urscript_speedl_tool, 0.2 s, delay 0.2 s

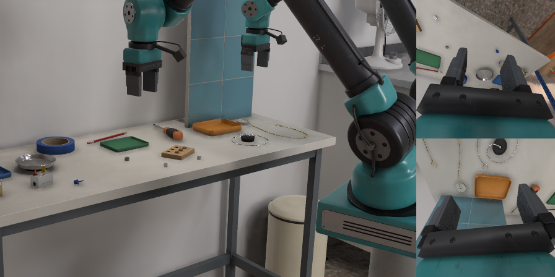R 165 380 2214, 0 100 0, -53 0 -85, 94. L -151 362 1698, 0 100 0, -52 0 -86, 56. Camera 622, 1 27 96, 100 -4 0

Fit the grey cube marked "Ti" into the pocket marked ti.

speedl(in_tool([0.000, 0.000, 0.000, 0.00, 0.00, 0.00]), a=5) # right
rq_move(0) # right
speedl(in_tool([-0.037, -0.199, 0.113, -0.01, 0.01, -0.03]), a=5) # left
rq_move(213) # left
